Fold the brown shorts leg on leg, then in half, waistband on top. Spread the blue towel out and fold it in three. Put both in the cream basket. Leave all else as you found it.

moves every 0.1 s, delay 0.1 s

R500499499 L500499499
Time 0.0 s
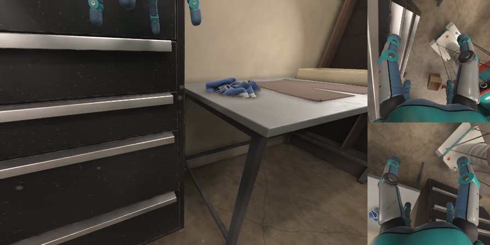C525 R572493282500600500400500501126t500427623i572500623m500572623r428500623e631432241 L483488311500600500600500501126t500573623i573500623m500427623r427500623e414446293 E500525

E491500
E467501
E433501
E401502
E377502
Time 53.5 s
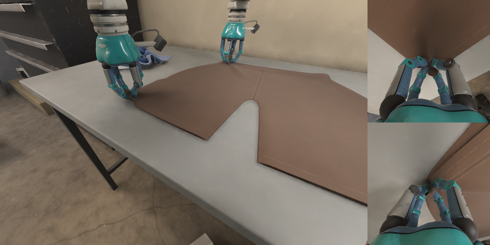C540 R545545399501600496446497416003t500498623i514500622m500514621r491500624e568480333 L463543327500600501584500446004t500511622i511500621m500494623r490500623e426480265 E471540

hold
hold
hold
hold
hold
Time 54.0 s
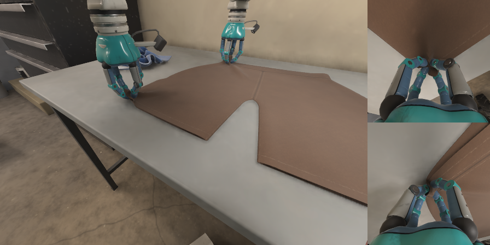C540 R545545399501600496446497416003t500498622i514500622m500514621r492500624e568480333 L463543327500600501584500446004t500511622i511500621m500494623r490500623e426480265 E471540

hold
hold
hold
hold
hold
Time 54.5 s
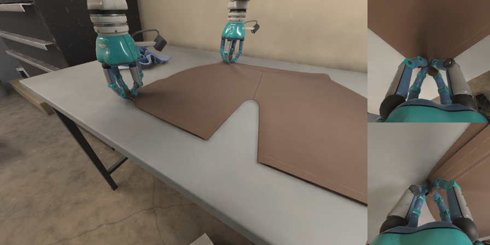C540 R545545399501600496446497416003t500498623i514500622m500514621r492500624e568480333 L463543327500600501584500446004t500511622i511500621m500494623r490500623e426480265 E471540

hold
hold
hold
hold
hold
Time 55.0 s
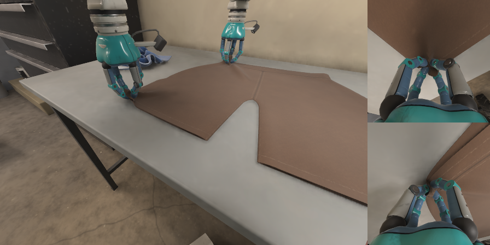C540 R545545399501600496446497416003t500498623i514500622m500514621r492500624e568480333 L463543327500600501584500446004t500511622i511500621m500494623r490500623e426480265 E471540

R501496499502500500500 L501493499499500499500
R501490499504500501500 L501486499498500498500
R502487499505500501500 L501481499498500498500
R502486498506500500500 L501478498498500498500
R502486498507500500500 L502476498498500497500
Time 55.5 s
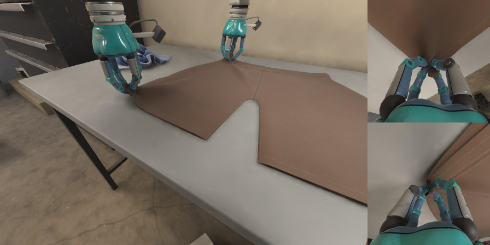C540 R545542398500600501446501416003t500498623i514500622m500514621r492500624e574478333 L463538327503600498584497446003t500510622i511500621m500494623r490500623e426478265 E471540

R503485497507500500500 L504475497498500496500
R504484496508500501500 L505473496497500496500
R505483496509500501500 L506472495497500496500t500478484
R506483496509500500500 L509472494497500496500
R506483495509500500500 L510472493497500496500
